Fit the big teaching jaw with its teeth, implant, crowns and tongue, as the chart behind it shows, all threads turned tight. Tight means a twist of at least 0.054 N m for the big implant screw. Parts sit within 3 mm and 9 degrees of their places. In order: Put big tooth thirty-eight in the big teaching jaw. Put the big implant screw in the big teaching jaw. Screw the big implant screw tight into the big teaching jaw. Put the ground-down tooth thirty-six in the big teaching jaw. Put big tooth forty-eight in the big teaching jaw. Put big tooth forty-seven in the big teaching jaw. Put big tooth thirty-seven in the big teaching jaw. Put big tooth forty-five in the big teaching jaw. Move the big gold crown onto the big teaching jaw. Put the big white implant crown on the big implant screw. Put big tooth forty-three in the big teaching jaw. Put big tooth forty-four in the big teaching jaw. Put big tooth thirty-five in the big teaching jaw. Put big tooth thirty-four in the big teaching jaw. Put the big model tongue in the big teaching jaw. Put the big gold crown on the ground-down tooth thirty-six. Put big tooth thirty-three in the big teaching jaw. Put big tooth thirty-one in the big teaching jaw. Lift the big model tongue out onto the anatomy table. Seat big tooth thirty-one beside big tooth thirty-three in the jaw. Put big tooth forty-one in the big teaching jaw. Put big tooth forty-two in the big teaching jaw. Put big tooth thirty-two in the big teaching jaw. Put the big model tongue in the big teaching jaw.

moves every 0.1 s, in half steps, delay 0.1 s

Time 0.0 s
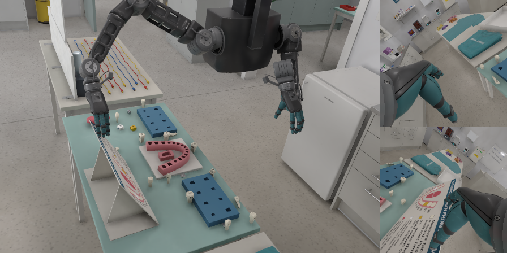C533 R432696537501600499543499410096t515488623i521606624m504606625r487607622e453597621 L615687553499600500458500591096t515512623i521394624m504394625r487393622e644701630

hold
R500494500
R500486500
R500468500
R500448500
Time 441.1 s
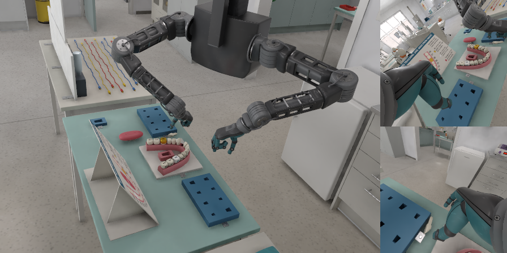C533 R509749626475594524582507557048t515503625i515590625m507543574r490540566e437657634 L550709529499600500599501490029t515483625i515423625m507456574r490460566e658639550

hold
R498502501t500499500i500499500
R496512504t500504500i500495500
R490524512t500502500i500498500
R485540519t500503500i500496500
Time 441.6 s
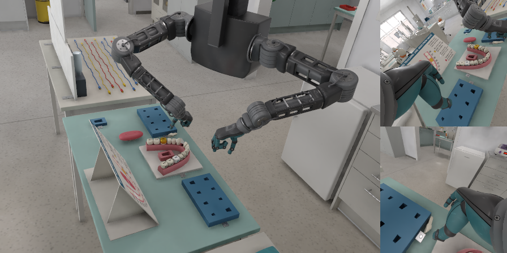C533 R508750627475594524582507557045t515505625i515587625m507543574r490540566e436658635 L550709529499600500599501489029t515483625i515423625m507456574r490460566e658639550

R480552523498500501500t500500499i500502500
R484550522
R488540515t500499500
R491530509
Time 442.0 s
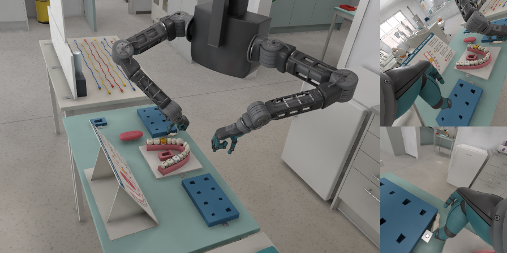C533 R505759631475594523582508557045t515506624i515588625m507543574r490540566e436662638 L550709529499600500599501489029t515483625i515423625m507456574r490460566e658639550

R494520505
R496510502
hold
hold
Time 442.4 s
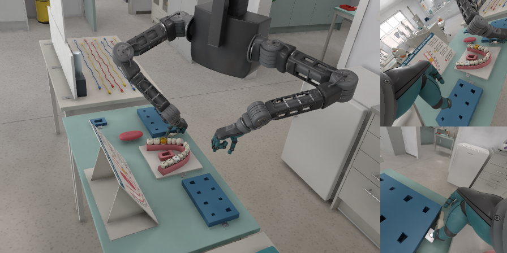C533 R504764632475594523582508557046t515505624i515588625m507543574r490540566e436664639 L550709529499600500599501489029t515483625i515423625m507456574r490460566e658639550

hold
R500502500
R500504500
R499506503
R499508503
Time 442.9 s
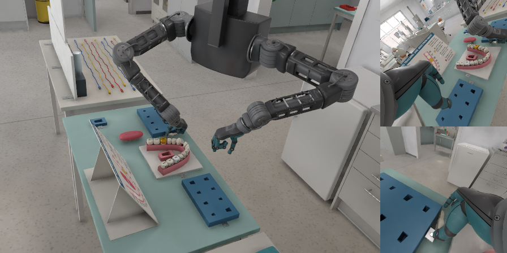C533 R504765632475594523582508557046t515505624i515588625m507543574r490540566e437665639 L550709529499600500599501489029t515483625i515423625m507456574r490460566e658639550

R499508503502500499500
R499506503
R499504503
Re497506508
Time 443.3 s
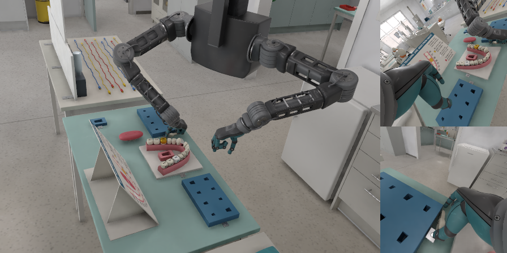C533 R504766632475594524582507557046t515505624i515588625m507543574r490540566e437665639 L550709529499600500599501489029t515483625i515423625m507456574r490460566e658639550

Rt500504500i500495500
R500500500500500500500
R500500500t500504500i500494500
Rt500504500i500495500
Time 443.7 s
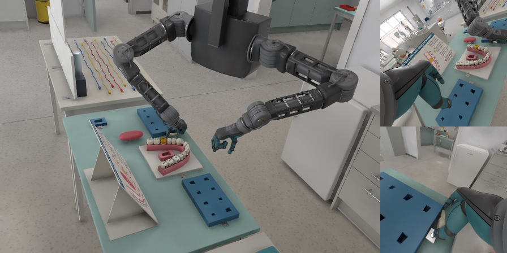C533 R504766633476594524582507557040t515508624i515583625m507543574r490540566e436666640 L550709529499600500599501489029t515483625i515423625m507456574r490460566e658639550

Ri500495500
Rt500504500i500495500
Rt500499500i500495500
Rt500503500i500497500
R501500497t500507500i500494500m500500497r500500497
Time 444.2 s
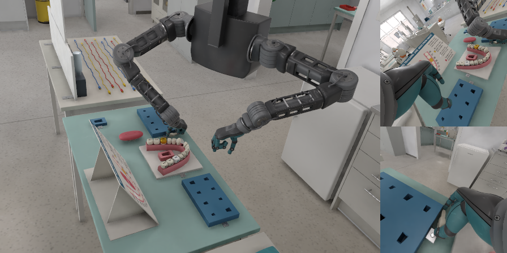C533 R504766633475594524582507557037t515509625i515579625m507543574r490540566e436666640 L550709529499600500599501489029t515483625i515423625m507456574r490460566e658639550

R502502495t500509500
R505502493t501509499i501493499m500500497r500500497
R505502493t500509499m500500497r500500497
R505504493i500493499m500500497
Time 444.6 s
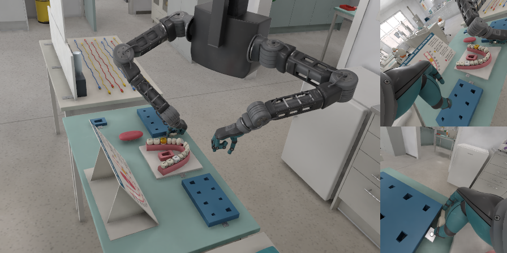C533 R504766632475594524582507557033t515512625i515577625m507543571r490540563e437666640 L550709529499600500599501489029t515483625i515423625m507456574r490460566e658639550

R505504493i500493499m500500497r500500497
R506504490t500507500m500500497r500501497
R505504493t500507500i500494500m500500497
R503502496t500507500i500495500m500501498
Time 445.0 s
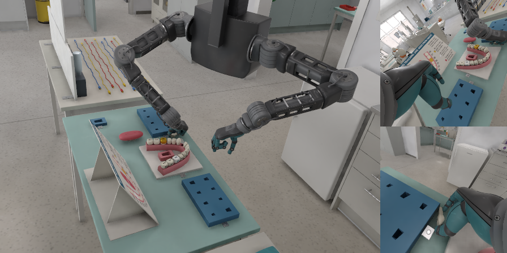C533 R505766630475594524582507557026t515516624i515572624m507543567r490541559e438667638 L550709529499600500599501489029t515483625i515423625m507456574r490460566e658639550

Rt500506499i500495500m500501498r500501499
Rt500505499i500495499
Ri500496500
Rt500502500m500500501
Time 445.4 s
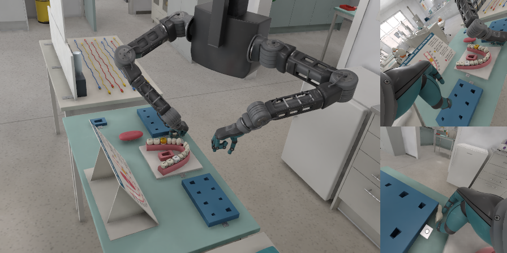C533 R505766629475594524582507557015t516525623i516565624m507544564r490542558e439667638 L550709529499600500599501489029t515483625i515423625m507456574r490460566e658639550

R498498501500502496500t500500501i500501500m500500502r500500501
R492494502498506487500t500496501i500507501m500498504r500499504
R489492505497508481500t499492501i499512501m500499507r500498507
R488494508496510479500t500492500i500511501m500500504r500498507
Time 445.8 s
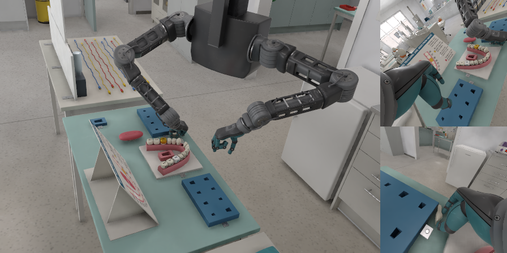C533 R505766629482595524583502555017t515523624i515568625m507543567r490541560e435667643 L550709529499600500599501489029t515483625i515423625m507456574r490460566e658639550

R489496510495512480500i500507500m500501506
R492496511493514481500r500500502e475494548
R496498513492514484500t500499500
R499500512491512487500
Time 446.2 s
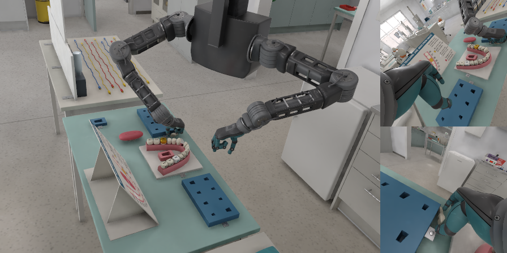C533 R503765631497598520588492547029t515517624i515577625m507544574r490540566e430666653 L550709529499600500599501489029t515483625i515423625m507456574r490460566e658639550

R505502511493510490500
R507502510493508495500
R508500507494504496500
R510500506
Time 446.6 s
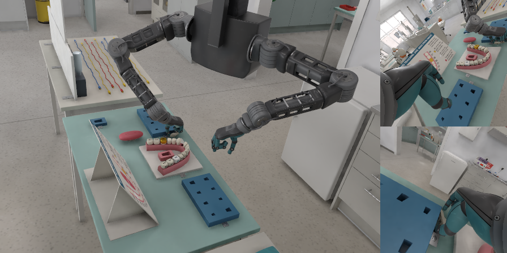C533 R505765633505599515590490542029t515516624i515577625m507544574r490540566e428667659 L550709529499600500599501489029t515483625i515423625m507456574r490460566e658639550

R510502502496500497500
R511502499494500496500
R508500498491502496500
R507500496489502496500
